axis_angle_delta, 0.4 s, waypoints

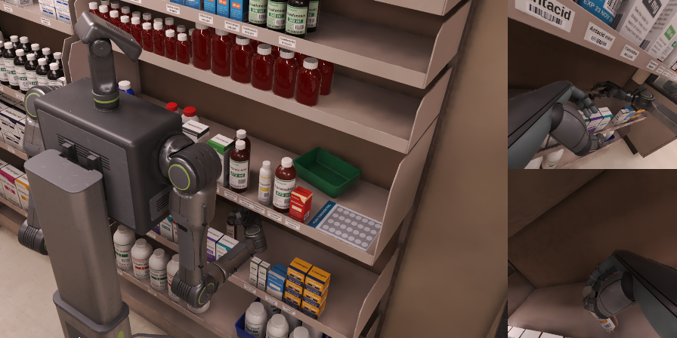R 518 -77 870, 11 87 -49, 99 -8 8, 18, tips 18 37 148, 28 73 149, 8 73 148, -12 51 67, -26 49 61. L 324 82 954, -15 -84 -53, -98 18 0, 44, tips 18 -25 148, 28 -86 149, 7 -87 149, -12 -48 79, -26 -47 71. Camera -712 -930 2189, 68 43 -59, 56 -83 4

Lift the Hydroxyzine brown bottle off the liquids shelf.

right position: 0.9 2.8 -2.3; rotation: -0.18 0.16 0.97 8.8; gripper: 0.4; thumb: 0.3 2.0 -0.6; index: -0.1 -1.3 -0.4; middle: 0.0 -0.5 -0.2; ring: 0.0 0.0 0.0; little: 0.1 -0.1 0.0
left position: -0.1 0.0 0.0; gripper: 4.4; thumb: 0.0 0.0 0.0; index: 0.0 0.0 0.0; middle: 0.0 0.1 0.0; ring: 0.0 0.0 0.1; little: 0.0 0.0 0.0
